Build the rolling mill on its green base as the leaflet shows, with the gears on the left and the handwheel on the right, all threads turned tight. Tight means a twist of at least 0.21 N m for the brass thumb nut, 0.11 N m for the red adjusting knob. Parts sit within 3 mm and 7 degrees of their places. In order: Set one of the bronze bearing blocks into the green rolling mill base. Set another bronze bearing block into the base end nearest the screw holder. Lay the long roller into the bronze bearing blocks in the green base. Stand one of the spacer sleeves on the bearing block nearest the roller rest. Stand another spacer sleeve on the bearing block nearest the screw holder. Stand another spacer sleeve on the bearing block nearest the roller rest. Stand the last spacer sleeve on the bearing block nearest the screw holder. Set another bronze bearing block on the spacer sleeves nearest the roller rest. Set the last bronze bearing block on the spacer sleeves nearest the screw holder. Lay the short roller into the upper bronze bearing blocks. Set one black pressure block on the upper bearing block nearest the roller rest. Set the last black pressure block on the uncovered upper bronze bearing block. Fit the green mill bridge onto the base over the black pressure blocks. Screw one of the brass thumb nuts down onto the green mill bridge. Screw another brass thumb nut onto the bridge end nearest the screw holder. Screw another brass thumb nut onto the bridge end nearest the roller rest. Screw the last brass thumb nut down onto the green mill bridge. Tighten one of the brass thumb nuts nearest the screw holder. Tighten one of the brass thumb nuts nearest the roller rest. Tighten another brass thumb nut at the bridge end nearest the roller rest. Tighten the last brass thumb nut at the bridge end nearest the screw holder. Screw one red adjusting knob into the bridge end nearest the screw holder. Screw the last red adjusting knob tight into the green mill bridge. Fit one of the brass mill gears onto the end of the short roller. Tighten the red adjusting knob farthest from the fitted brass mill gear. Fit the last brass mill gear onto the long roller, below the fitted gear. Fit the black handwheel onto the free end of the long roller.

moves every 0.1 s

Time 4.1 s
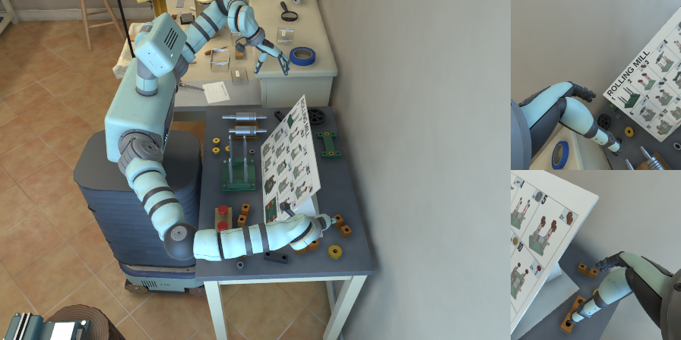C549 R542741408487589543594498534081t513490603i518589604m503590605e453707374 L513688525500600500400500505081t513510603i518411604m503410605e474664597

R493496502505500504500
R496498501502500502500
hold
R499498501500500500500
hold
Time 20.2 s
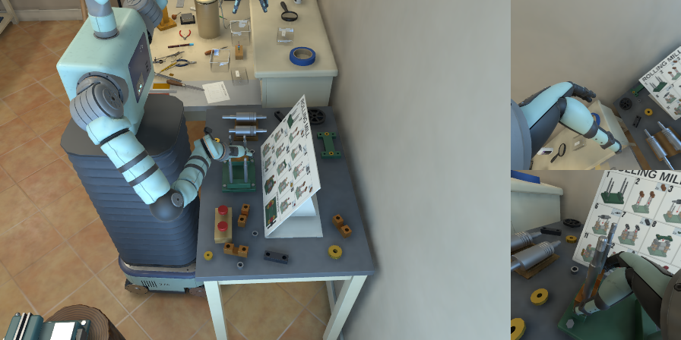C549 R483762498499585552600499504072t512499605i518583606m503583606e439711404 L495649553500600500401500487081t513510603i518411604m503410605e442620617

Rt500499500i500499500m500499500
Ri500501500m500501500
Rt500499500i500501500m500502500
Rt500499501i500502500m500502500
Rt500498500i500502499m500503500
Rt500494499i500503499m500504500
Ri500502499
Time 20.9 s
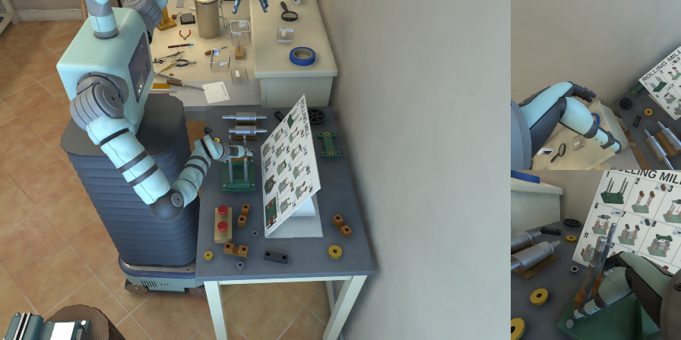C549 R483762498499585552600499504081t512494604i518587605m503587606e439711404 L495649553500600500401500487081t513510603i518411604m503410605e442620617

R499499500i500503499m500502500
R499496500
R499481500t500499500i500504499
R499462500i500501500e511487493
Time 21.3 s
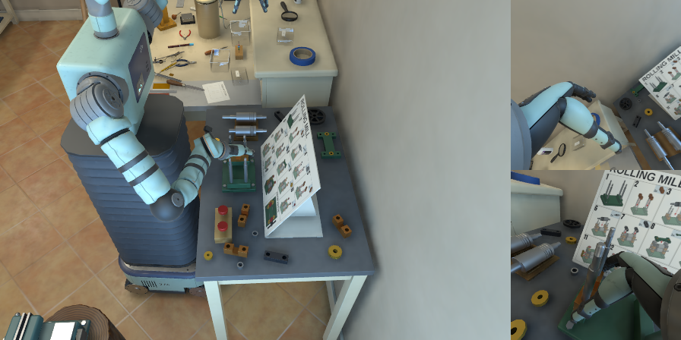C549 R483760498499585552600499504081t512490604i518589604m503589606e440710404 L495649553500600500401500487081t513510603i518411604m503410605e442620617

R499448500e516481492
R500441498500499501500e519477492
R501441493499496503500e524466489
R504449485496491506500
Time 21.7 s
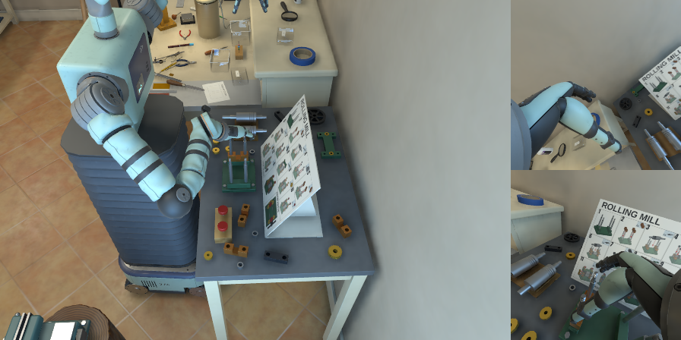C549 R483734497496586551600501507081t512490603i518589604m503589606e448699399 L495649553500600500401500487081t513510603i518411604m503410605e442621617

R509470470491482511500
R514490456489475516500
R516501451490474516500
R516509452493475512500
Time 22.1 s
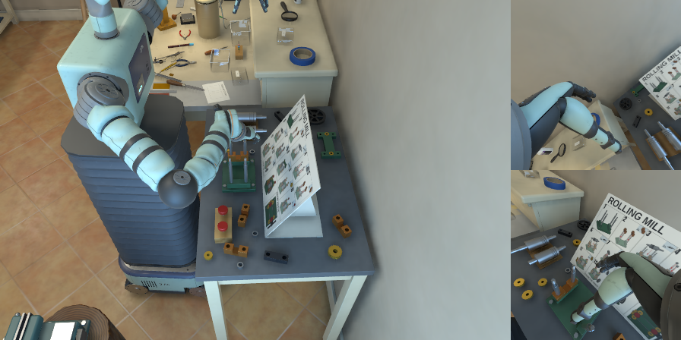C549 R487728482469588534592520533081t512490603i518590604m503589606e454673389 L495649553500600500401500487081t513510603i518411604m503410605e442621617

R515520453497475509500e494496493
R512529453500475506500e491514496
R507536453505474501500
R503540455509473497500
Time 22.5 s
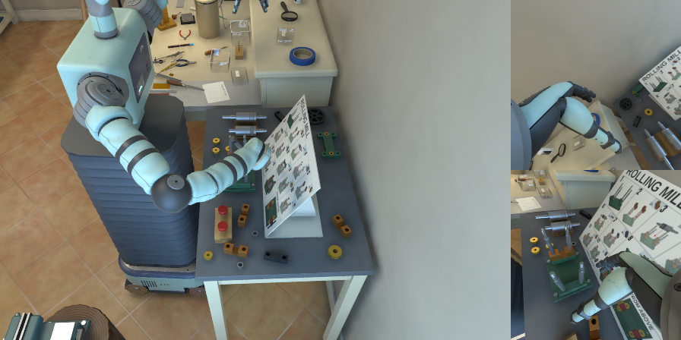C549 R492741458448584515567530568081t512490603i518590604m503589606e450677386 L495649553500600500401500487081t513510603i518411604m503410605e441621617

R497539459513471494500
R493536463515470493500
R491530471514474493500
R492523480512481494500
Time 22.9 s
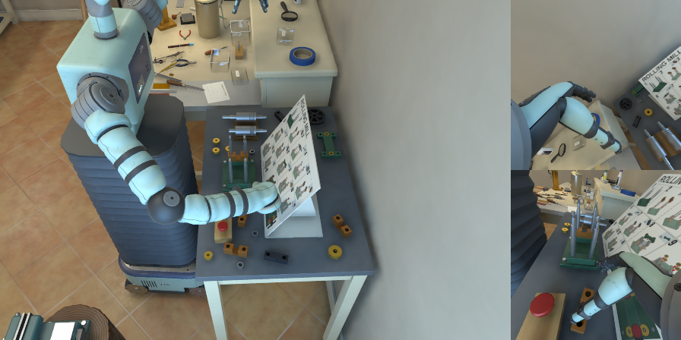C549 R491757442450586512534507594081t512490603i518590604m503589606e444691389 L495649553500600500401500487081t513510603i518411604m503410605e441621617

R495515489507488497500
R497509496502494499500
R499503499
hold
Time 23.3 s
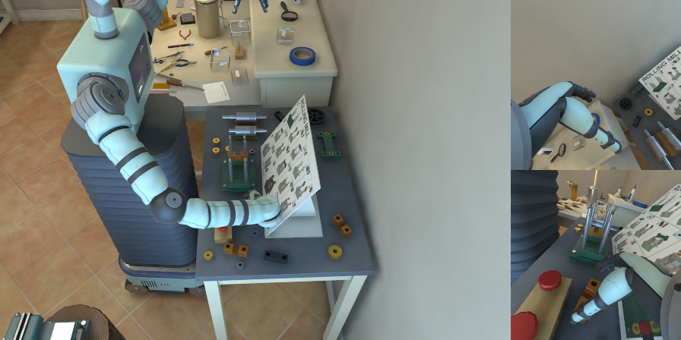C549 R489762439451586512523500597081t512490603i518590604m503589606e445695392 L495649553500600500401500487081t513510603i518411604m503410605e442621617

hold
hold
hold
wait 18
R499508499
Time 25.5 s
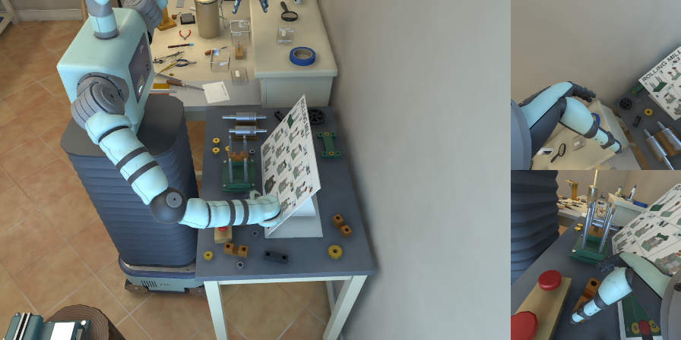C549 R489762439451587511523500597081t512490603i518590604m503589606e445695392 L495649553500600500401500487081t513510603i518411604m503410605e442621617

R500517499501500499500
R500518499
R499515499
R498510500
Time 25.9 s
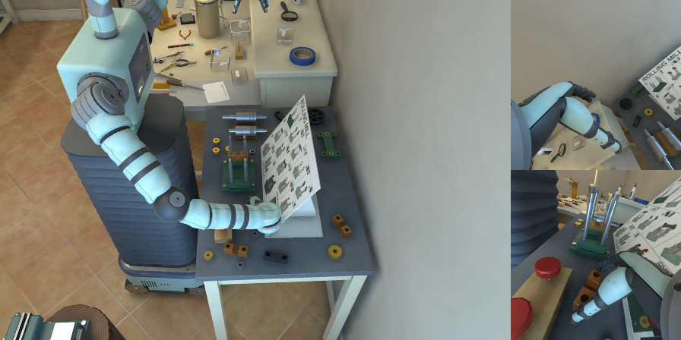C549 R490770438452587512523499597081t512490603i518590604m503589606e446699396 L495649553500600500401500487081t513510603i518411604m503410605e442621617

R499505501
hold
R499499500
hold
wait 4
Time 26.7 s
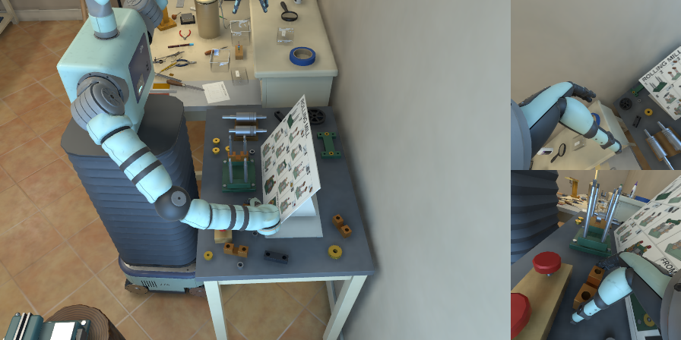C549 R490772438452587512523499597081t512490603i518590604m503589606e446700398 L495649553500600500401500487081t513510603i518411604m503410605e442621617

Rt500505501i500495501m500499499
Rt500509501i500492501m500496499
Ri500492501m500496500
Rt500506500i500498500m500494500
Rt500499500i500500501m500494500
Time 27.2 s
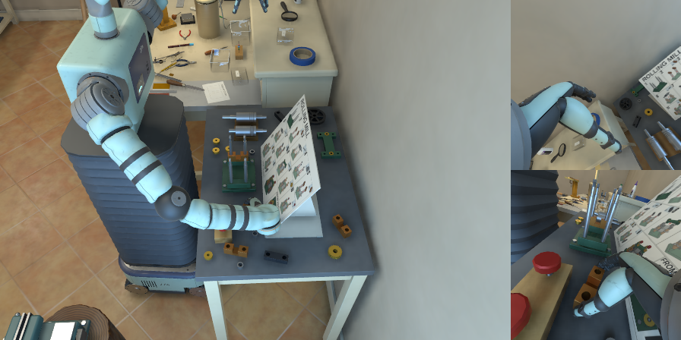C549 R490772438452587512523499597075t512497604i518583605m503584605e446700398 L495649553500600500401500487081t513510603i518411604m503410605e442621617

Rm500495500
Rt501511501i500492501m500498500
Rt501523501i499485501m500496501
Rt501533498i499480500m500492500
Rt501532498m500491500
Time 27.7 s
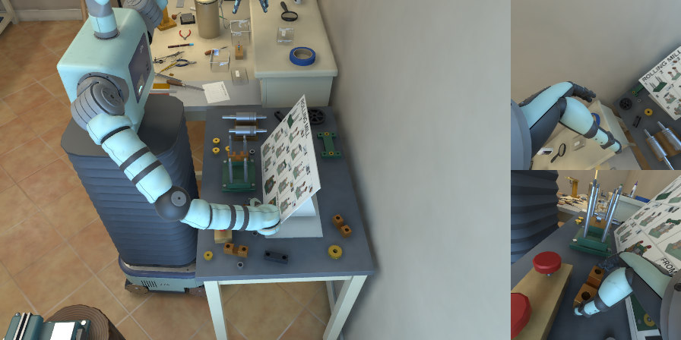C549 R490772438452587512523499597071t513499604i517582605m503582605e446700397 L495649553500600500401500487081t513510603i518411604m503410605e442621617

Ri500480501m501490500
Rt501530498
hold
R499497500
R499488500
